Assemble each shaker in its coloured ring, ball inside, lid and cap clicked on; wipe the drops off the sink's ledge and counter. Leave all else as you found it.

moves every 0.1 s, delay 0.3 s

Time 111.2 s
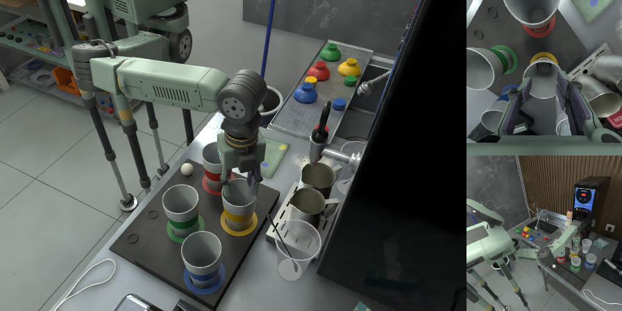C547 R505650369500600500596500528050e428604414

hold
hold
hold
hold
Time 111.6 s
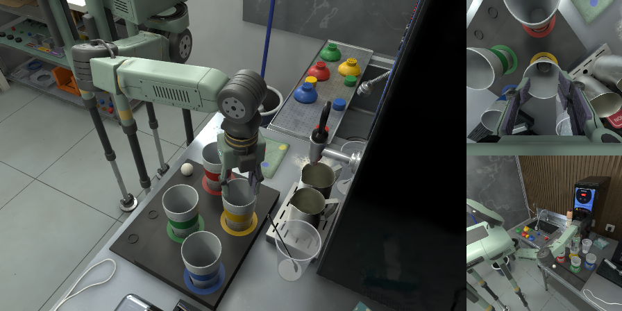C547 R504650369500600500596500529052e428604414

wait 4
R499492501
R497484504
R491481516
R485484529
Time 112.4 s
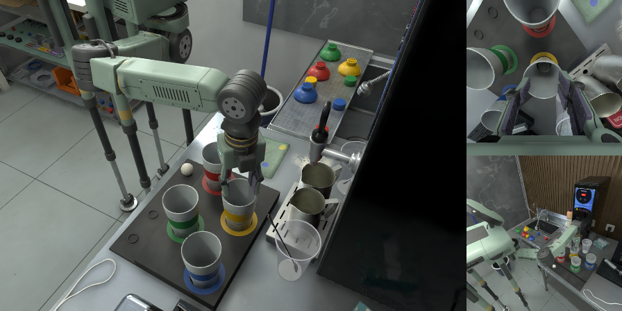C547 R504650369500600500596500529052e428604414

R479490541
R475496548
R472499551
R473499550e463503521
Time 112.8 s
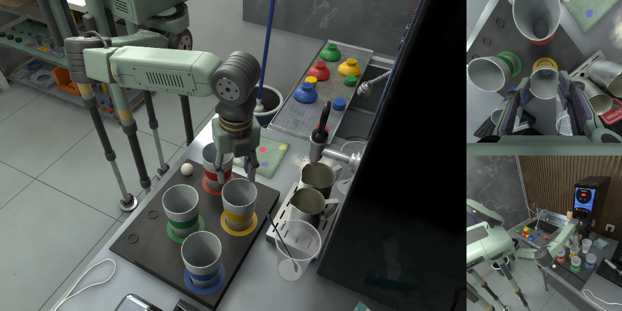C547 R501644375500600500596500528052e423600417

R474500549e466504521
R473502547e467504523
R474507539e470506522
R475513531e472510520
